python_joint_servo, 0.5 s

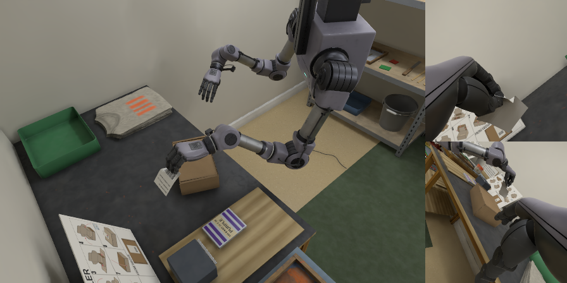R joints 5 22 122 75 -80 -55, 456 -165 111, 27 38 -88, 17 89 43, 96, tips 15 -12 123, 26 104 125, 5 106 125, -16 106 122, -39 99 105. L joints 11 4 111 -29 -45 28, 599 357 208, 66 26 -71, -66 -26 -71, 0, tips 15 -45 123, 21 -53 124, 5 -53 124, -11 -48 121, -29 -52 109. Torso joints 419. Base. Camera 423 1021 978, 3 -71 -70, -100 2 -6
right.servo_j([0.090, 0.385, 2.130, 1.314, -1.403, -0.956])
right.gripper.move(0.096)
right.move_thumb(0.015, -0.012, 0.123)
right.move_index(0.026, 0.104, 0.125)
right.move_middle(0.005, 0.106, 0.125)
right.move_ring(-0.016, 0.106, 0.122)
right.move_little(-0.039, 0.099, 0.105)
left.servo_j([0.183, 0.069, 1.934, -0.499, -0.788, 0.487])
left.gripper.move(0.000)
left.move_thumb(0.015, -0.045, 0.123)
left.move_index(0.021, -0.053, 0.124)
left.move_middle(0.005, -0.053, 0.124)
left.move_ring(-0.011, -0.048, 0.121)
left.move_little(-0.029, -0.052, 0.109)
torso.move(0.419)
base.move(0.000, 0.000, 0.000)

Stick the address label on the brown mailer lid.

right.servo_j([0.098, 0.373, 2.125, 1.305, -1.412, -0.958])
right.move_thumb(0.015, -0.011, 0.123)
right.move_index(0.026, 0.105, 0.125)
right.move_ring(-0.016, 0.105, 0.122)
right.move_little(-0.040, 0.102, 0.103)
left.servo_j([0.189, 0.076, 1.929, -0.493, -0.786, 0.490])
left.move_thumb(0.020, -0.060, 0.117)
left.move_index(0.020, -0.042, 0.119)
left.move_middle(0.005, -0.048, 0.122)
left.move_ring(-0.011, -0.049, 0.121)
left.move_little(-0.029, -0.052, 0.110)
base.move(-0.103, -0.027, -0.186)
